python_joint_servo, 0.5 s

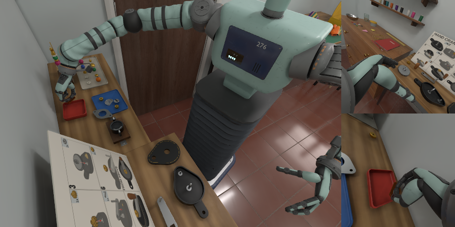R joints 53 67 -53 57 115 -50 -16, 597 -468 51, 0 0 -100, 95 32 0, 0, tips 15 32 91, 16 45 92, 5 37 56. L joints -51 83 19 144 1 -31 173, 340 322 154, 54 -71 -45, -72 -67 19, 81, tips 13 10 103, 18 -89 104, 3 -89 105. Torso joints 274. Base. Camera 682 184 601, -50 -42 -76, -71 70 8
right.servo_j([0.923, 1.165, -0.933, 0.988, 2.015, -0.881, -0.281])
right.gripper.move(0.000)
right.move_thumb(0.015, 0.032, 0.091)
right.move_index(0.016, 0.045, 0.092)
right.move_middle(0.005, 0.037, 0.056)
left.servo_j([-0.893, 1.448, 0.340, 2.513, 0.019, -0.549, 3.014])
left.gripper.move(0.081)
left.move_thumb(0.013, 0.010, 0.103)
left.move_index(0.018, -0.089, 0.104)
left.move_middle(0.003, -0.089, 0.105)
torso.move(0.274)
base.move(0.000, 0.000, 0.000)

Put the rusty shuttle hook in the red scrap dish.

right.servo_j([0.929, 1.153, -0.953, 1.019, 1.970, -0.855, -0.231])
right.move_thumb(0.016, 0.034, 0.090)
right.move_index(0.017, 0.042, 0.090)
right.move_middle(0.005, 0.037, 0.057)
